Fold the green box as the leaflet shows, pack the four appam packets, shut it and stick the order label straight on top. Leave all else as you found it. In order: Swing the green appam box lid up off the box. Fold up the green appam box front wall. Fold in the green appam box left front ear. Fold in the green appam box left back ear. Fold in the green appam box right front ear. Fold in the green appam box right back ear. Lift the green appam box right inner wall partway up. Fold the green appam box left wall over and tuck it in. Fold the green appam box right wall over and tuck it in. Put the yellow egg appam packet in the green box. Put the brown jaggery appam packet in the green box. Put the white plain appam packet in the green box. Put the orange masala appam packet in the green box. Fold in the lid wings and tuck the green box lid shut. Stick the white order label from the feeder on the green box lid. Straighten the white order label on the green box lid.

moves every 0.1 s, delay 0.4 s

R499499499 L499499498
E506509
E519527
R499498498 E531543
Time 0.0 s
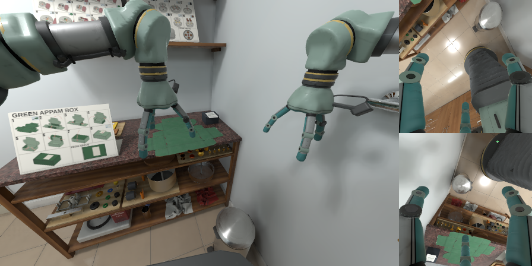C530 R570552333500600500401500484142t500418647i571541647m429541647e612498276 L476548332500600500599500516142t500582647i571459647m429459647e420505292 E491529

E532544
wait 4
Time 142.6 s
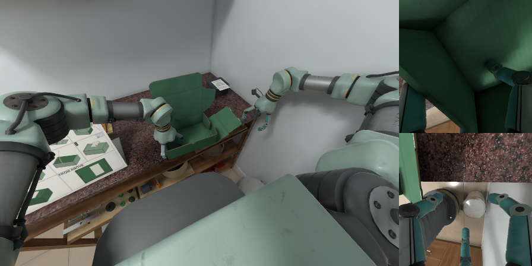C552 R572629372477597501597523498096t500444647i549528647m452528646e620549315 L463639338496600499591504540078t500552646i538477646m462476646e416550298 E476551

R464465491500490497500
R460468492500487496500t500495500
R457472492500485495500t500493500
R455476492500485494500t500494499
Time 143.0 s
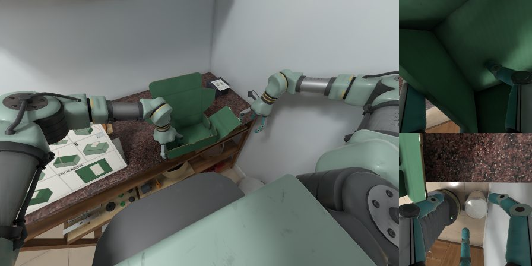C552 R566627370478597501597522498095t500446647i549528647m452528646e619549315 L463638338497600499591504540078t500552646i538477646m462476646e415550298 E476551

R455478492501485495500 Lt500500501i506498501m494499501
R455480491502485495500t500498500 Lt500504500i510495500m490496500
R455483490503486495500
R457484490506487493500 Li505497500
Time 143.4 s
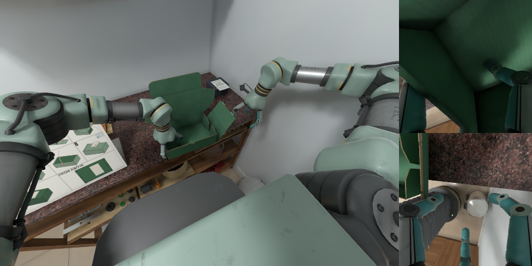C552 R554617367480598499597521509096t500444647i549528647m452528646e615544320 L463638338497600499591503540078t500552646i538477646m462476646e415550298 E476551

R461484490510488491500t500501500 Lt500502501
R464488489511491491500 Lt500503501i502499500m498499500
R465493488509494493500t500501500e467483518
R467502487505497495500 Lt500504502
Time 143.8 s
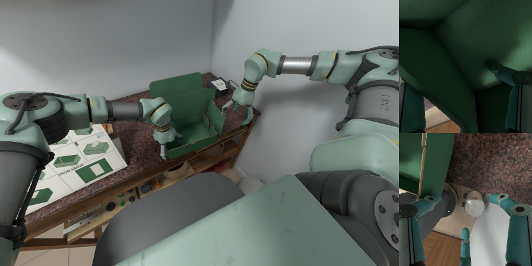C552 R541611365485599498596515525098t500441646i549528647m452528646e607539327 L463639338496600499591504540090t500554646i546473646m454473647e416550298 E476551

R469510487 Lt500505502
R472518488
R474524491 Lt500506501
R479529494t500495500 Lt500506501
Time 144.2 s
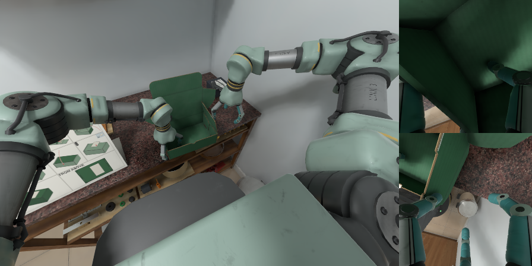C552 R530607362495600506593503536097t500443647i549528647m452528646e597534333 L463639338496600499591504541095t500554646i549472647m452472646e416550298 E476551

R483532498 Lt500507501
R489534502t500495500
R494534505499500500500 Lt500507500
R500534508496500498500 Lt500508500
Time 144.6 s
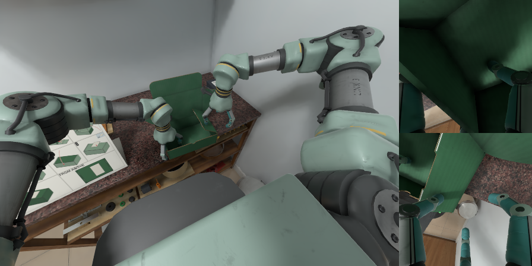C552 R521612359497600508593500537095t500446647i549528647m452528646e588534338 L463639338496600499591504541095t500554647i549472646m451472646e416550299 E476551

R505533510493500497500
R505525509493500497500t500501500 L500507498t500508500
R504515506
R502507503t500502500 Lt500508500
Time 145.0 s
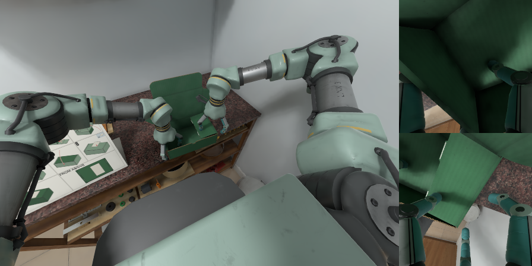C552 R517622359497600508593500537098t500441647i549528647m452528646e584539342 L463638338497600499591504541096t500555647i549472646m451472646e416550299 E476551

Rt500502500 Lt500508500
Rt500503500 Lt500509500
hold
Rt500503501
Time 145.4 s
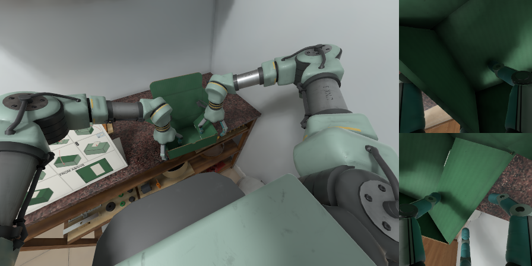C552 R518630362499600501593501538099t500440646i549528647m452528646e581544343 L463639338497600499591504541096t500555647i549472646m451472646e416550299 E476551

Rt500501500i487493500m513493500
Ri486492502m513492502
Rt500513500i490494503m509495504
Rt500525500i491495503m508495503
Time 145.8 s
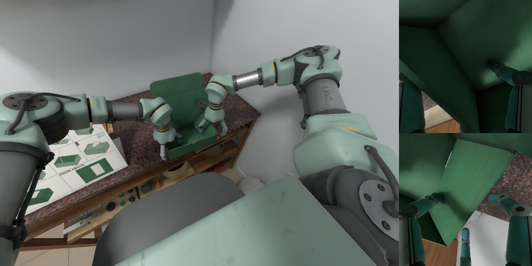C552 R518631362499600500593501538098t500441646i549528647m452528646e581544344 L463639338496600499591504541096t500556646i549472646m451472646e416550299 E476551

Ri489494502m511494502 Lt500509500
Ri487493500m513492500
Ri486492499m514492499
Ri486491498m514492498
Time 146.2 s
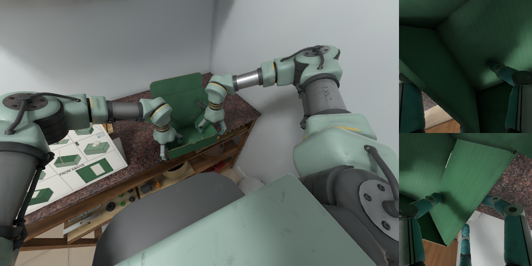C552 R518631362499600500593500538080t500443646i537522648m462522648e581545344 L463639338496600499591504541096t500556646i549472646m451472646e416550299 E476551

Ri486492497m514492497 Lt500504501
Ri490494497m511494497 Lt500501501
Ri488492496m514491496 Lt500500501
Ri486490494m513490495 Lt500499501
